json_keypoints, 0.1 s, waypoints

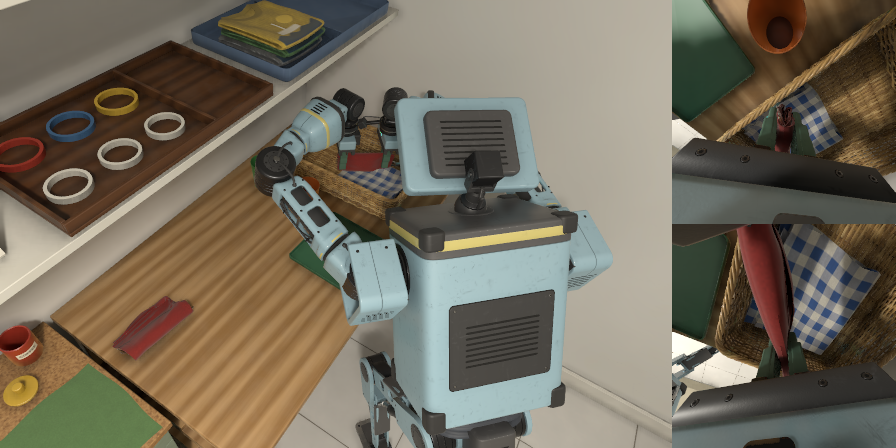R 545 54 954, -1 1 -100, 100 -9 -1, 11. L 560 186 954, 0 0 -100, 100 -8 0, 18. Base. Camera -477 507 1867, 64 -20 -74, -22 -97 7
{"right": {"points": [546.3, 53.8, 1073.9, 529.2, 55.9, 954.2, 560.5, 53.0, 953.8]}, "left": {"points": [560.5, 185.9, 1073.8, 579.0, 184.7, 953.7, 541.6, 187.8, 953.8]}, "base": [0.0, 0.0, 0.000]}

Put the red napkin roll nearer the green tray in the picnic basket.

{"right": {"points": [546.4, 53.7, 1073.6, 530.3, 55.8, 953.8, 559.8, 52.9, 953.5]}, "left": {"points": [559.6, 186.1, 1073.2, 577.8, 185.1, 953.3, 541.9, 188.1, 953.2]}, "base": [2.4, -2.4, -0.033]}
